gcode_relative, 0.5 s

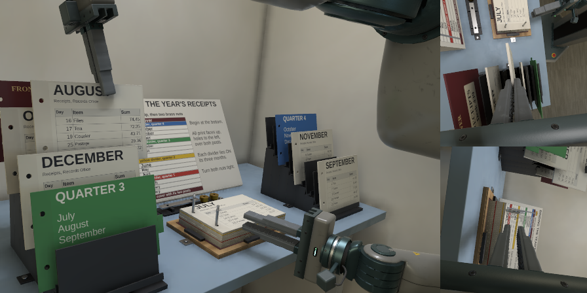R 380 86 68, 93 37 2, -2 0 100, 14. L 532 350 317, -21 -20 -96, -96 -14 25, 4. Base. Camera -177 580 383, 80 -57 -21, -56 -82 10

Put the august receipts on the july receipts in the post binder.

T1 G91 G1 X-9.0 Y4.0 Z58.4 A3.2 B-19.7 C-0.2 S13.7
T2 G91 G1 X16.2 Y-112.1 Z2.0 A0.0 B0.0 C0.0 S0.0
